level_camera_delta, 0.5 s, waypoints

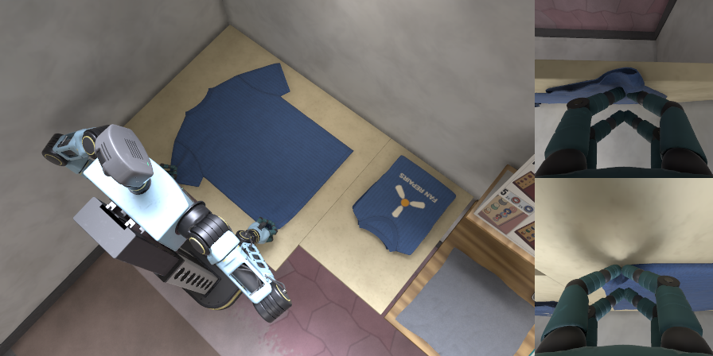R -149 1676 380, 37 82 43, -76 0 65, 0, tips 18 -11 129, 19 5 128, -19 6 128, -19 -5 128. L -557 1672 631, 53 57 62, -76 0 65, 0, tips 18 10 128, 19 -5 127, -19 -4 126, -19 5 127. Base. Camera 1700, -9 94 33, 100 9 0

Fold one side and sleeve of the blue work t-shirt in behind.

R498500502499500501500t500512495i500486493m500485492r500515492 L500500500500500500500t500476486i500532475m500531475r500468475 B500500500
